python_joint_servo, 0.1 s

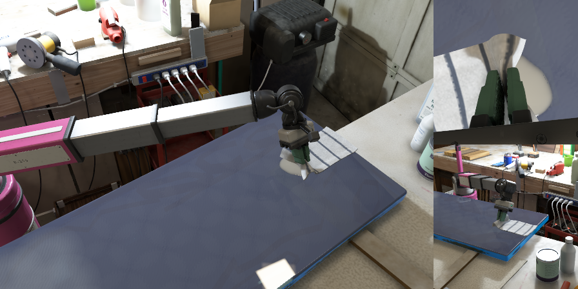R joints 24 103 239 256 -25 -87 57, 871 -500 998, 6 -48 -87, -99 -12 -1, 8. Camera 284 -1126 1867, 31 64 -71, 90 -43 1
arm.servo_j([0.420, 1.804, 0.239, 0.256, -0.430, -1.522, 0.990])
arm.gripper.move(0.008)

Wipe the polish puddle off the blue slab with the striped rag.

arm.servo_j([0.437, 1.808, 0.231, 0.247, -0.426, -1.520, 0.974])
arm.gripper.move(0.009)
